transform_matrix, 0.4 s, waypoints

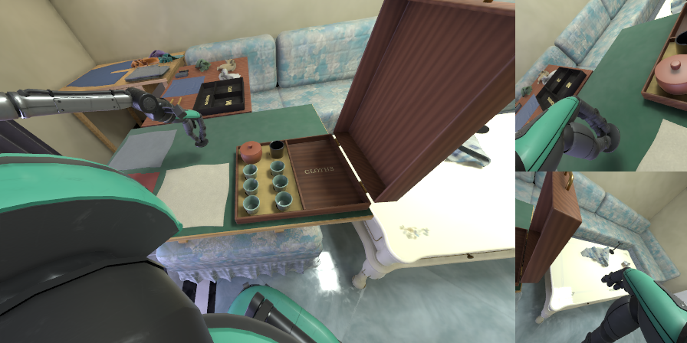R 438 -235 1114, 0 0 -100, 100 0 0, 96, tips 15 -12 123, 21 106 124, 4 106 125, -13 107 122, -28 104 102. L 425 546 853, 0 0 -100, -99 -13 0, 4, tips 16 -36 125, 23 -53 125, 6 -58 126, -10 -42 56, -22 -42 51. Base. Head 35 40. Camera 155 49 1225, 49 44 -75, 56 -82 -11
right matrix: 0.001 1.000 0.003 0.438 1.000 -0.001 -0.003 -0.235 -0.003 0.003 -1.000 1.114; gripper: 0.096; thumb: 0.015 -0.012 0.123; index: 0.021 0.106 0.124; middle: 0.004 0.106 0.125; ring: -0.013 0.107 0.122; little: -0.028 0.104 0.102
left matrix: 0.132 -0.991 -0.004 0.425 -0.991 -0.132 0.000 0.546 -0.001 0.004 -1.000 0.853; gripper: 0.004; thumb: 0.016 -0.036 0.125; index: 0.023 -0.053 0.125; middle: 0.006 -0.058 0.126; ring: -0.010 -0.042 0.056; little: -0.022 -0.042 0.051
base: 0.000 0.000 0.000
head: 0.611 0.697

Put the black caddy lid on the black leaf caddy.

right matrix: 0.001 1.000 0.006 0.438 1.000 -0.001 -0.003 -0.235 -0.003 0.006 -1.000 1.114
left matrix: 0.056 -0.998 -0.001 0.453 -0.998 -0.056 0.002 0.490 -0.002 0.001 -1.000 0.882; gripper: 0.000; thumb: 0.016 -0.051 0.120; index: 0.023 -0.049 0.123; middle: 0.006 -0.048 0.122; ring: -0.010 -0.041 0.057; little: -0.021 -0.041 0.051
head: 0.612 0.695
